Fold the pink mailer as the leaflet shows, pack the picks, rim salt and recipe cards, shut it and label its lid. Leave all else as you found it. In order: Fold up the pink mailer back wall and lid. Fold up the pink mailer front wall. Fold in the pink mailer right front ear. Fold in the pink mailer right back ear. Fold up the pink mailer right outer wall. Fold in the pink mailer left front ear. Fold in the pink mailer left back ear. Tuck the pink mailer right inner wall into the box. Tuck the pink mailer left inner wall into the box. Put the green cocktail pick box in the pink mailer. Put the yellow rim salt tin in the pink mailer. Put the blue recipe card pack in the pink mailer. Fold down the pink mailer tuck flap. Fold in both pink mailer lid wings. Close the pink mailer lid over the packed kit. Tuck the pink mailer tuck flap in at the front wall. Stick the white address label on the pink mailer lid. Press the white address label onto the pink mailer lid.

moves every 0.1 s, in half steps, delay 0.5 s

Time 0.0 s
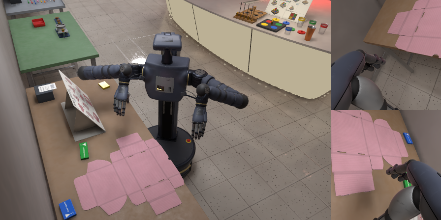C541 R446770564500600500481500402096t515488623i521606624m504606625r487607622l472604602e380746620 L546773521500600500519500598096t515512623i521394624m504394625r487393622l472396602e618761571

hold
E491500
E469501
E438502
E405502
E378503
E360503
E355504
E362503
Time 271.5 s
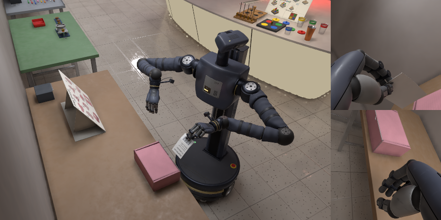C541 R491783575500600500487500401008t515535624i521558625m504559625r488559622l472561609e469760671 L535763495429553453544585529000t515457623i523446625m506446624r490457556l478458551e655756492

Lt499492497i500505498 E352520
E356520
E371517
E398514
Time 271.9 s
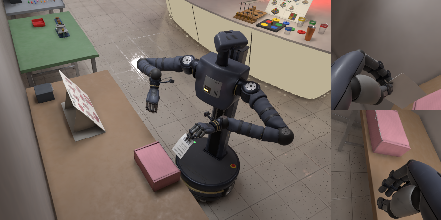C541 R491783575500600500487500401008t515535624i521558625m504559625r488559622l472561609e469760671 L535763495429553453544585529000t515457623i523446625m506446624r490457556l478458551e654756492

L502500499 E433509
hold
hold
hold
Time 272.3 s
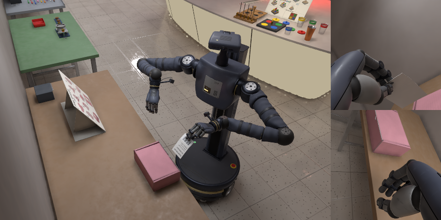C541 R491783575500600500487500401008t515535624i521558625m504559625r488559622l472561609e469760671 L535763495429553453544585529000t515457623i524446624m506446624r490457556l478458551e654756492

hold
hold
hold
R499500493 L493500501
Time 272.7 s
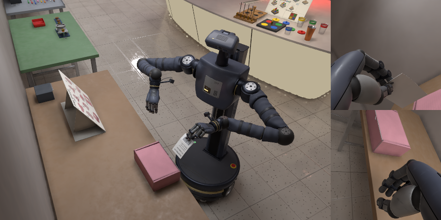C541 R491783575500600500487500401008t515535624i521558625m504559625r488559622l472561609e469760671 L535764495429553453544585529000t515457623i524446624m506446624r490457556l478458551e655756492

R488498463496498501500 L459504497500502500500
R476498432491496502500 L421508494500506500500
R469498414490496500500 L401512492500506500500
R470498411490496500500 L400510494500506500500e409512489
R474496413488494502500 L404508495500506500500e413508494
R473494416488494502500 L405508494500508500500e415508499
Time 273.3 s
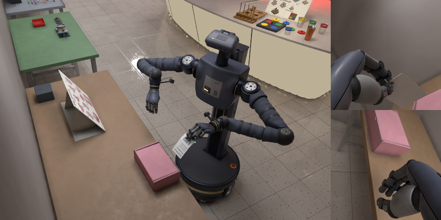C541 R491783574500600500487500401008t515535624i521558625m504559625r488559622l472561609e468761668 L534764495429553453544585529000t515457623i524446624m506446624r490457556l478458551e651757491

R473496416488496502500 L405512494500508500500e418510504
R472498415488496502500 L413516494500506500500e427510508
R472496415487496500500 L442526498e451516509
R472494415486496501500 L474536500e476522509
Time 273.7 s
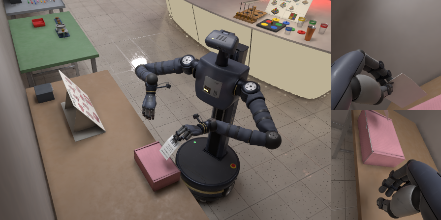C541 R485783557500600494490494401008t515536624i521558625m504559625r488559622l472561609e467765657 L515766493427553457546585527000t515457623i524446624m506446624r490457556l478458551e636759489

R473496416487496503500 L497540500e498526507
R472496415488496502500 L506536501e507522505
R472496415488496502500 L508532504e508518504
R474496420488496502500 L509526505
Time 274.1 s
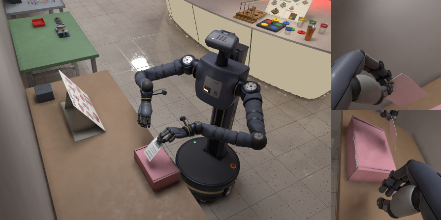C541 R479782536500599485494485401008t515536624i521558625m504559625r488559622l472561609e467769638 L493769492425553461547585525000t515457623i524446624m506446624r490457556l478458551e617762490

R484498451 L511524507500502500500
R495498484 L513522507t500492497i499504498m499505497
L515520509
L516518510
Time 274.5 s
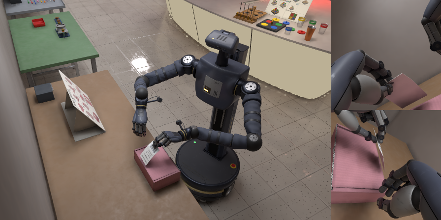C541 R473781517500597477498477403008t515536624i521558625m504559625r488559622l472561609e470769624 L493777492425553461547585525000t515457623i524446624m506446624r490457556l478458551e617767491

R498500501 L518518509
L519518508
L519516508
L518514509
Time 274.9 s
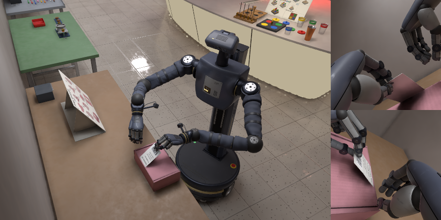C541 R470781508500596473499473404008t515536624i521558625m504559625r488559622l472561609e471769619 L495782494425553461547585524000t515457623i524446624m506446624r490457556l478458551e619770492

L511508507
hold
hold
hold
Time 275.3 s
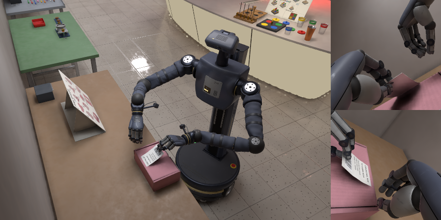C541 R470781508500596473499473404008t515536624i521558625m504559625r488559622l472561609e471769619 L499786496425553461547585524000t515457623i523446624m505446624r490457556l478458551e623773492

hold
R515508470
R526516440
R535522425
